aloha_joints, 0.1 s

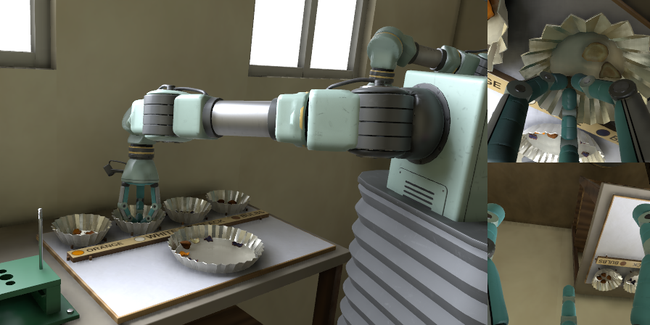R joints 103 23 -84 104 -117 121 132, 448 -64 258, 0 0 -100, 0 100 0, 142, tips 0 -82 147, 71 41 147, -71 41 147. L joints 81 52 -93 56 -123 106 -39, 520 502 38, -18 2 -98, 97 -15 -18, 7, tips 0 12 145, 9 -5 145, -11 -6 145. Torso joints 346. Base. Camera -560 646 468, 91 -33 -24, -32 -94 9
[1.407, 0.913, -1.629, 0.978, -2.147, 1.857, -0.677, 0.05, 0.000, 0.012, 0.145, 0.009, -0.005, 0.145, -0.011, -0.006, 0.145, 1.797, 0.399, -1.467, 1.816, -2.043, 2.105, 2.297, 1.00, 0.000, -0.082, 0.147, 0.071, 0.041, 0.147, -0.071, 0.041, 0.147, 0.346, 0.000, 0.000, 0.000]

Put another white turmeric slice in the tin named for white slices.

[1.394, 0.911, -1.624, 0.978, -2.147, 1.839, -0.665, 0.00, 0.000, 0.010, 0.144, 0.005, -0.003, 0.143, -0.007, -0.004, 0.143, 1.797, 0.399, -1.467, 1.815, -2.043, 2.105, 2.297, 1.00, 0.000, -0.082, 0.147, 0.071, 0.041, 0.147, -0.071, 0.041, 0.147, 0.346, 0.000, 0.000, -0.001]
